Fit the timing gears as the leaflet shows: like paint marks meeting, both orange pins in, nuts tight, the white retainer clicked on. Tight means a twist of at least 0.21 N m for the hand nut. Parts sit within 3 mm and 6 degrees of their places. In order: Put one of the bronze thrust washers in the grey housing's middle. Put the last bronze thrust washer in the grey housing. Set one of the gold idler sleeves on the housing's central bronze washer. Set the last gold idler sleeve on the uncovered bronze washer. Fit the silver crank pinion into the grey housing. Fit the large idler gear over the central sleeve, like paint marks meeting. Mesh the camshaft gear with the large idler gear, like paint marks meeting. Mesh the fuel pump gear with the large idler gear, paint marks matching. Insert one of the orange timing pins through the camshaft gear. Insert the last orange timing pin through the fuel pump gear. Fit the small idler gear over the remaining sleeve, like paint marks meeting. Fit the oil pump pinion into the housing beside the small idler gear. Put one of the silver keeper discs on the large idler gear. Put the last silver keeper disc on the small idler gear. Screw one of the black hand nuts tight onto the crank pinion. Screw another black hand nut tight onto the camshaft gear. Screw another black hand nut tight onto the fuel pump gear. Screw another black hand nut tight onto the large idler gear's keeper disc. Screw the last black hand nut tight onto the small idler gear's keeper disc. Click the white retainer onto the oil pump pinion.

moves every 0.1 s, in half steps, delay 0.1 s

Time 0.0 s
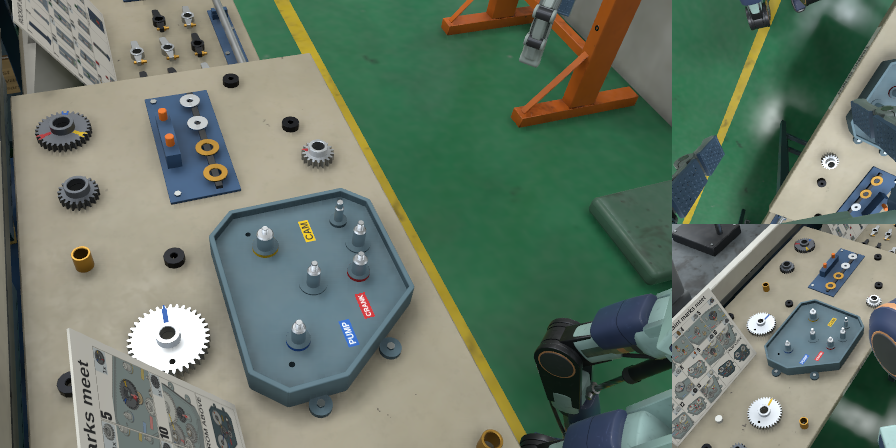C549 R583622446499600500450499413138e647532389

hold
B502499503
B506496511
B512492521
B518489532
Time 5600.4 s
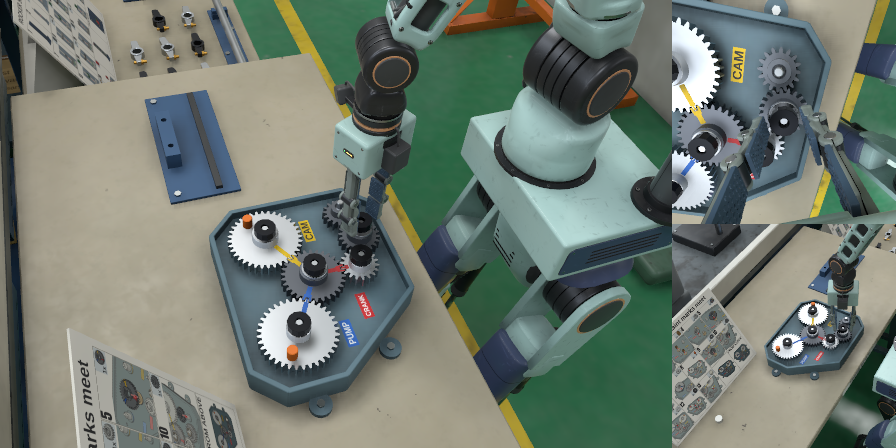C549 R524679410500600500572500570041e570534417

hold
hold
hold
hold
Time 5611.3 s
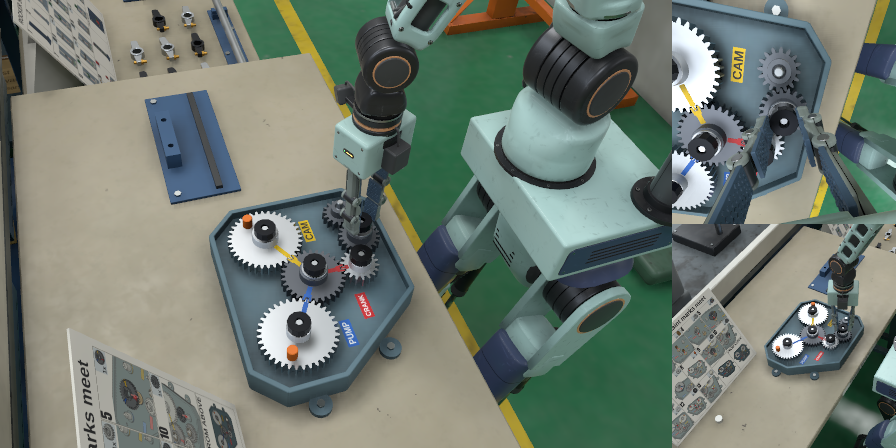C549 R524679410500600500572500570033e570534417

hold
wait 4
R500500500500500500478
hold
hold
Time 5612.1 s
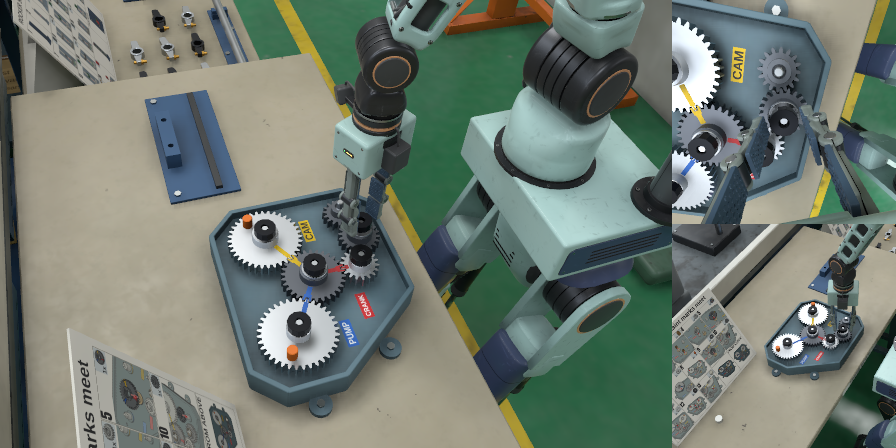C549 R524679410500600500572500570039e570534417

hold
hold
hold
hold
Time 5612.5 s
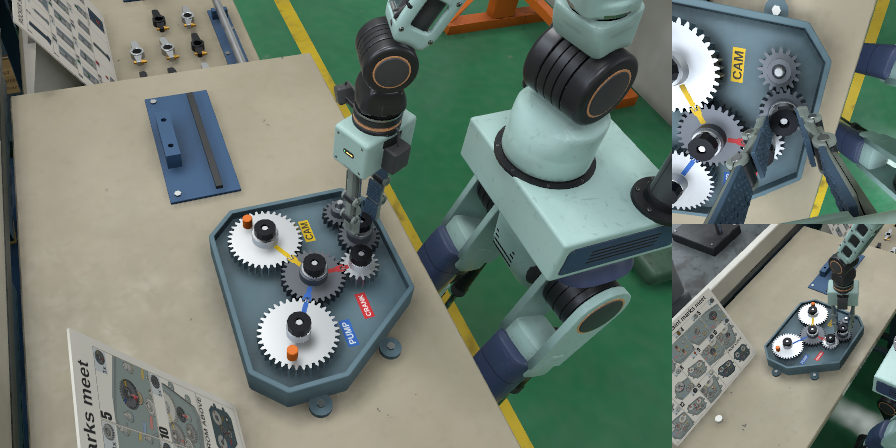C549 R524679410500600500572500570031e570534417

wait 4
R500500500500500500514
R500500500500500500509
hold
hold
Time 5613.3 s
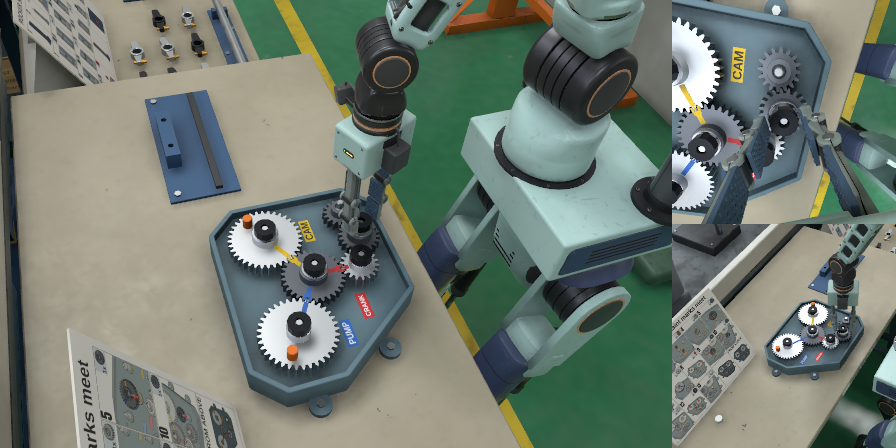C549 R524679410500600500572500570041e570534417

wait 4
R500500500500500500478
hold
hold
hold
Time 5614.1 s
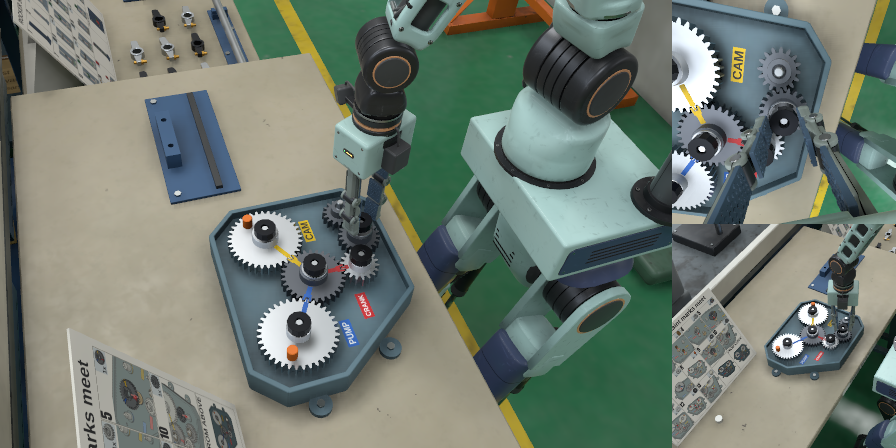C549 R524679410500600500572500570032e570534417

hold
hold
hold
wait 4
R500500500500500500515
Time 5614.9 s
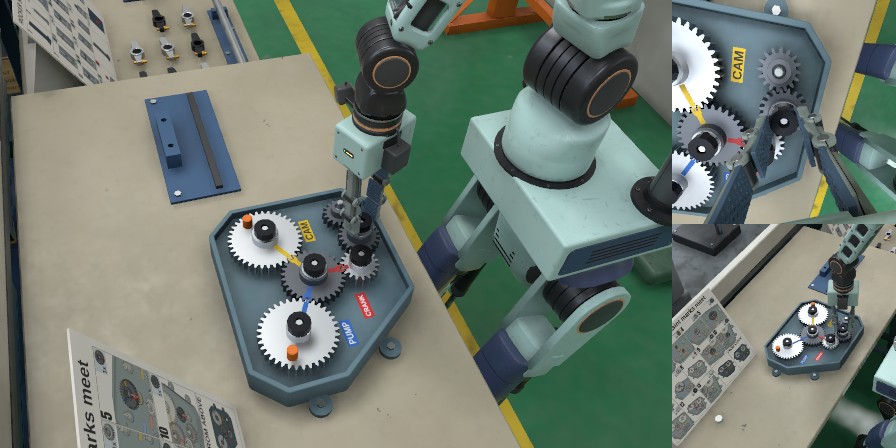C549 R524679410500600500572500570031e570534417

R500500500500500500509
hold
hold
hold
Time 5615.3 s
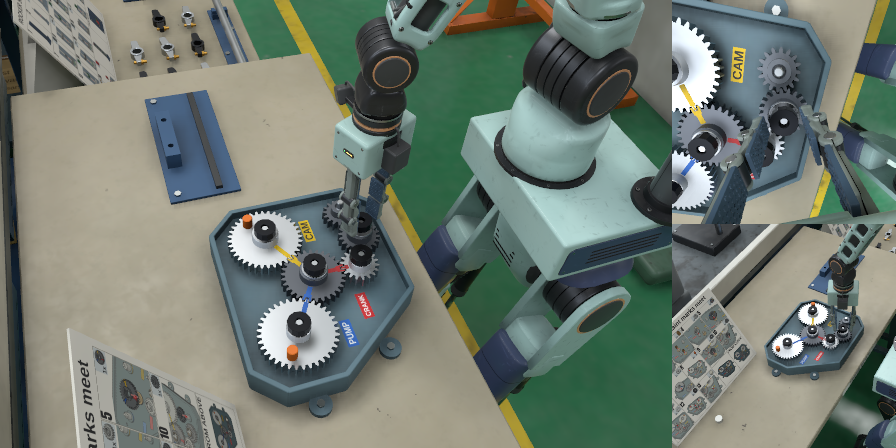C549 R524679410500600500572500570041e570534417

hold
hold
hold
R500500500500500500478
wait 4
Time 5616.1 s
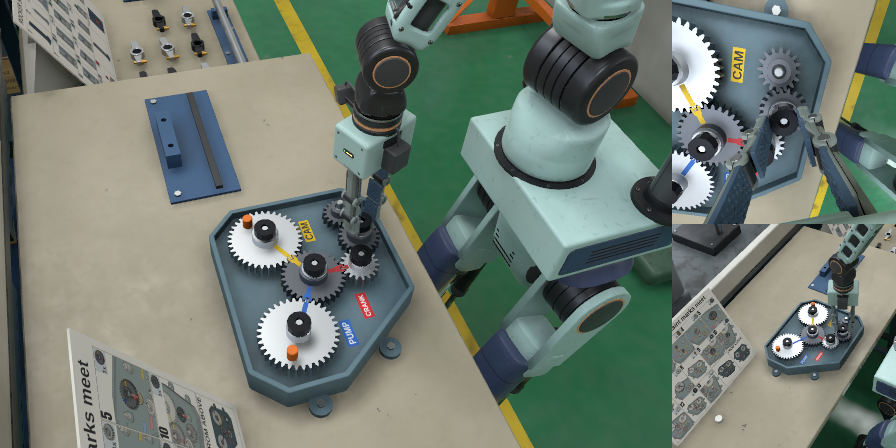C549 R524679410500600500572500570032e570534417

hold
hold
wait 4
R500500500500500500514
R500500500500500500509
